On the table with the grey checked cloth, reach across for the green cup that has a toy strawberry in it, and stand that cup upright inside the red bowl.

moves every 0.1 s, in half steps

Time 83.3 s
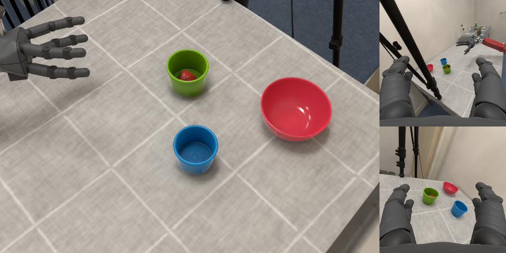C561 R451638368597507522523459412126t518426647i518574647m482574647r482426647e334669399 L500598499494507400404527508126t518574647i518426647m482426647r482574647e446651569

R500498500 L500498500
R506502502502502504500t500504500i500496500m500496500r500504500
R516512505504506511500t500505500i500495500m500495500r500505500
R529520508505510519500 L497496500
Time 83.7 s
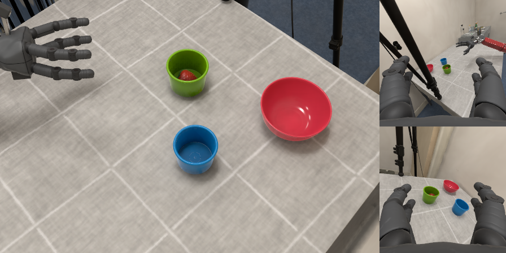C561 R453641368597512519522462410123t518430647i518569647m482569647r482431647e333668398 L500598499494507400404527508126t518574647i518426647m482426647r482574647e446651569

R542526511507514526500t500504500i500496500m500496500r500504500
R548528514509516528500t500501500i500499500m500499500r500501500
R549526516509516528500t500507502i500488503m500488503r500512503
R547520518509516528500t500499500i500499500m500499500r500501500
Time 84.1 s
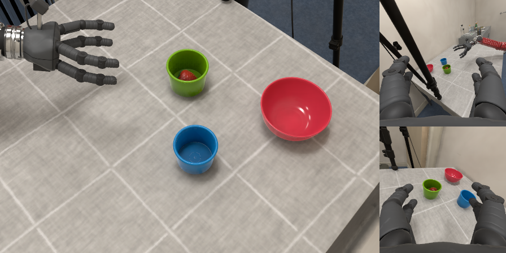C561 R463647371595530510519471406112t518435648i518563648m482563648r482437648e335664388 L500598499494507400404527508126t518574647i518426647m482426647r482574647e446651569

R550518520510516529500t500501500i500497500m500497500r500503500
R555516521510516529500t500510502i500485502m500485502r500515502
R558512521510518532500t500500499i500503499m500503499r500497499
R559510522510518532500
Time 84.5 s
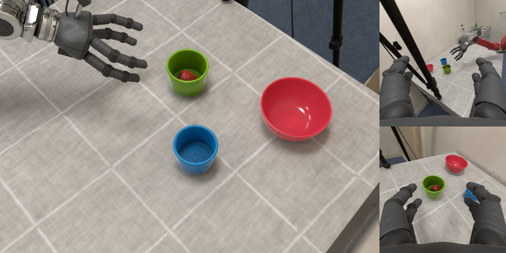C561 R475651375587549502513482403104t518438648i518558649m482558649r482442649e350663377 L500598499494507400404527508126t518574647i518426647m482426647r482574647e446651569

R558508524510518532500
R558508524510516532500
R558506524512516530500
R556510523513516531500
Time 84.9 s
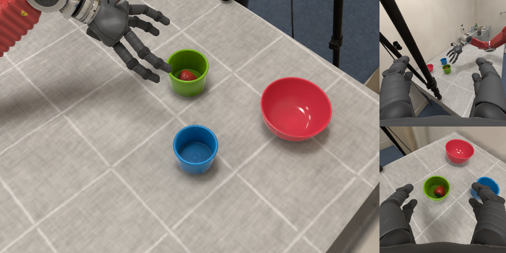C561 R487654380574567497504491400116t518434646i518566647m482566647r482434647e372657364 L500598499494507400404527508126t518574647i518426647m482426647r482574647e446651569

R555514521513518531500
R549518516510516529500
R541520513508512525500
R529520508508510519500
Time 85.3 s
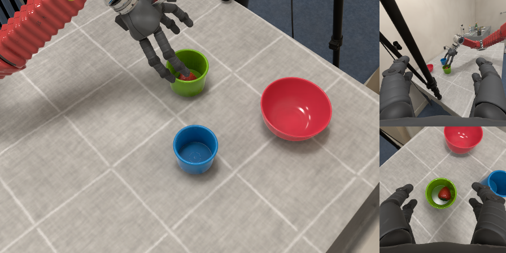C561 R496659383559581495494498400116t518434646i518566647m482566647r482434647e393650359 L500598499494507400404527508126t518574647i518426647m482426647r482574647e446651569

R519516505507506513500
R510510503504504508500
hold
hold
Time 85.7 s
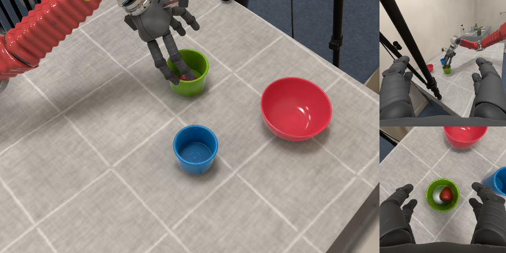C561 R498661384554584495491500400116t518434646i518566647m482566647r482434647e398649360 L500598499494507400404527508126t518574647i518426647m482426647r482574647e446651569

hold
hold
hold
R497496500
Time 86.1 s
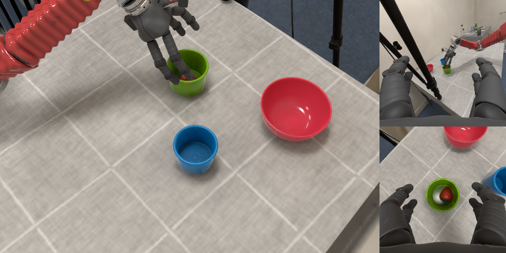C561 R498661384555584495491500400116t518434646i518566647m482566647r482434647e398649360 L500598499494507400404527508126t518574647i518426647m482426647r482574647e446651569

hold
hold
R500500500t500501500
R510516498t500505500i500497499m500497499r500503499
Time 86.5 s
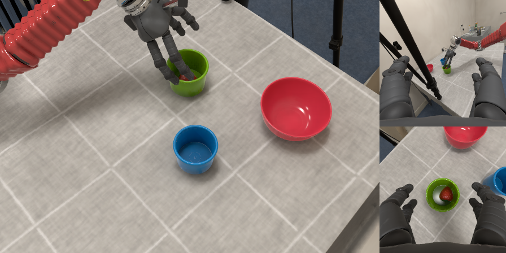C561 R498662384555584495491500400115t518434646i518566647m482566647r482434647e398649360 L500598499494507400404527508126t518574647i518426647m482426647r482574647e446651569

R518534497t500509500i500494499m500494499r500506499
R521540496t500511500i500491500m500491500r500509500
R517536498500500500500t500509500i500490500m500490500r500510500
R513526500t500506500i500489500m500489500r500511500
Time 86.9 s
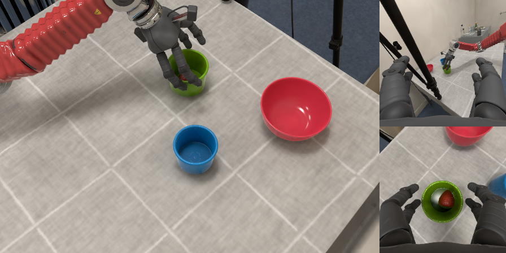C561 R502670383554584495492500400094t518446646i518556647m482556647r482444647e399652363 L500598499494507400404527508126t518574647i518426647m482426647r482574647e446651569

R508518499t500504500i500489500m500489500r500511500
R504508498t500504500i500495500m500495500r500505500
Ri500499500m500499500r500501500
Rt500497501i500495501m500494501r500506501
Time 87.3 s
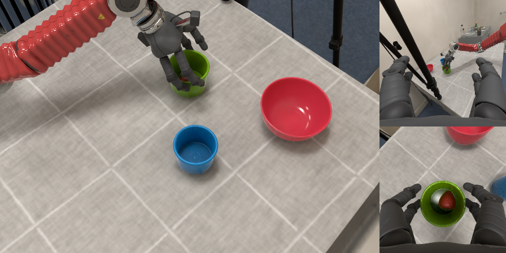C561 R504672383554584495491500400082t518450647i518549646m482551646r482449646e399653364 L500598499494507400404527508126t518574647i518426647m482426647r482574647e446651569

Rt500501501i500488500m500487500r500513500
Rt500507501i500480499m500479499r500521499
Rt500509500r500520499
hold
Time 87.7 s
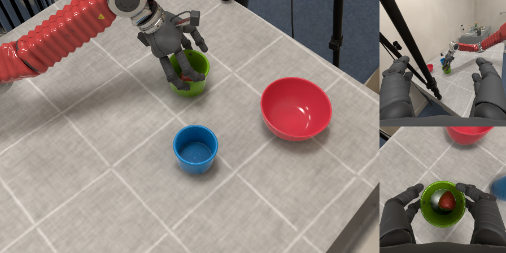C561 R504672383554584495491500400061t518456647i518533646m482548646r482451646e399653364 L500598499494507400404527508126t518574647i518426647m482426647r482574647e446651569

Rt500498499i500515500m500498500r500502500
R497494500t500497499i500518500
R500482500m500497500r500503500
R505464497500502500500i500506500
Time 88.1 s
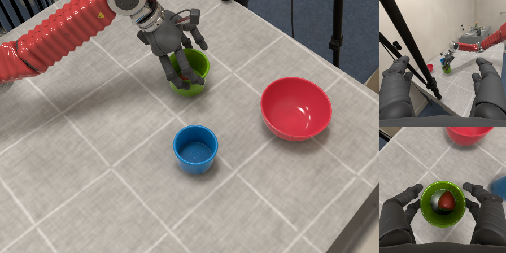C561 R504670383554584495491500400079t518453646i518549646m482550646r482450646e399653363 L500598499494507400404527508126t518574647i518426647m482426647r482574647e446651569

R522440489500504500500i500499500m500495500r500505500
R541424482500508500500r500506500
R561428472500510500500m500494500
R576438467500510500500r500507500
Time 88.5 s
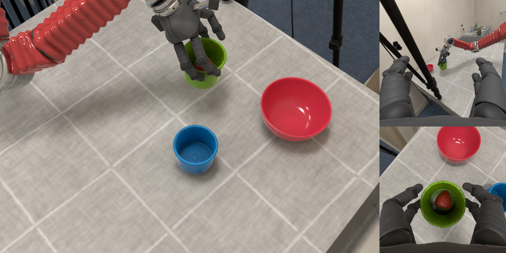C561 R514657378554584492486500401078t518453646i518547647m482550646r482450646e411648364 L500598499494507400404527508126t518574647i518426647m482426647r482574647e446651569

R584454463500510500500m500493501r500507501
R587466463501510498500m500492501r500508501
R590474460500510497500
R588482461498510499500m500491500r500508500
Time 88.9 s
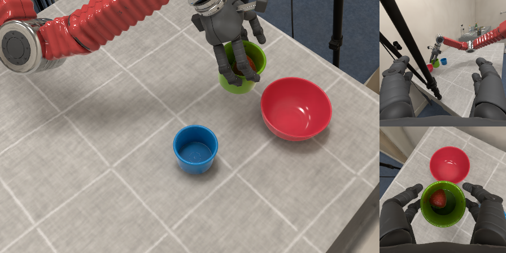C561 R532651370553584489479500402078t518453646i518547647m482550647r482451647e428641370 L500598499494507400404527508126t518574647i518426647m482426647r482574647e446651569

R577488465498508499500r500509500
R564492472500506497500m500490500
R537496483500504497500r500510500
R512498494m500490500
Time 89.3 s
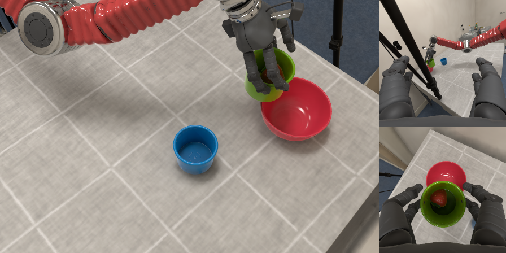C561 R543650365552584487475500403078t518453646i518547647m482549647r482451647e438635376 L500598499494507400404527508126t518574647i518426647m482426647r482574647e446651569

Rm500489500
Rr500511500
R497498500
Rm500488499r500512500
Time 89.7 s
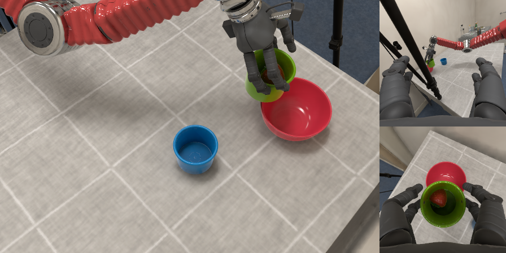C561 R544650365553584487475500403078t518453646i518547647m482549647r482451647e438635376 L500598499494507400404527508126t518574647i518426647m482426647r482574647e446651569

R501496498
R518498491498500499500m500487499
R537498483r500513499
R556502476498500496500
